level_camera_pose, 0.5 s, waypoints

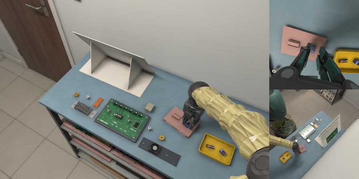R 236 939 525, 1 100 -1, 73 -1 -68, 26. Base. Camera 997, -2 79 61, 100 3 0
R559735381501600499573499432026 B500500500

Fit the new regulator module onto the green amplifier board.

R558735382500600500573499431026
